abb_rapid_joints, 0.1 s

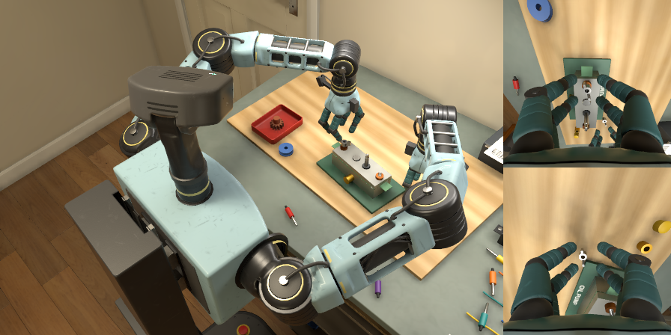R joints 105 22 -117 66 -68 77 25, 580 -147 64, -1 0 -100, -97 -24 1, 28, tips 19 -22 131, 19 22 131, -19 22 131, -19 -22 131. L joints 108 21 -104 77 -72 87 49, 531 81 135, 0 0 -100, 100 -8 0, 27, tips 19 21 131, 19 -22 131, -19 -22 131, -19 22 131. Torso joints 659. Base. Camera -168 -531 1033, 37 56 -75, 77 -63 -9
T_ROB_R: MoveAbsJ [105.0,21.6,-116.8,66.1,-68.1,77.4,24.7], vmax, fine, tool0;
T_ROB_R: g_MoveTo 27.7;
T_ROB_R: Set_thumb [18.5,-22.1,130.9];
T_ROB_R: Set_index [18.6,21.8,130.6];
T_ROB_R: Set_middle [-18.6,21.9,130.7];
T_ROB_R: Set_ring [-18.6,-21.6,131.0];
T_ROB_L: MoveAbsJ [108.1,21.2,-103.7,77.4,-72.5,87.0,49.4], vmax, fine, tool0;
T_ROB_L: g_MoveTo 26.6;
T_ROB_L: Set_thumb [18.6,21.3,131.2];
T_ROB_L: Set_index [18.6,-21.5,131.3];
T_ROB_L: Set_middle [-18.6,-21.7,131.3];
T_ROB_L: Set_ring [-18.6,21.8,131.0];
Set_torso [659.4];
Set_base [0.0,0.0,0.0];

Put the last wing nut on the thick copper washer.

T_ROB_R: MoveAbsJ [103.4,19.9,-116.5,62.8,-68.4,77.1,21.6], vmax, fine, tool0;
T_ROB_R: g_MoveTo 23.9;
T_ROB_R: Set_thumb [18.5,-20.8,131.4];
T_ROB_R: Set_index [18.6,20.5,131.1];
T_ROB_R: Set_middle [-18.6,20.5,131.1];
T_ROB_R: Set_ring [-18.6,-19.8,131.0];
T_ROB_L: MoveAbsJ [108.1,21.2,-103.7,77.5,-72.5,87.0,49.5], vmax, fine, tool0;
T_ROB_L: g_MoveTo 26.7;
T_ROB_L: Set_thumb [18.6,21.0,131.1];
T_ROB_L: Set_index [18.6,-21.0,131.3];
T_ROB_L: Set_middle [-18.6,-21.3,131.2];
T_ROB_L: Set_ring [-18.6,21.2,131.0];
Set_base [0.0,-0.1,0.0];
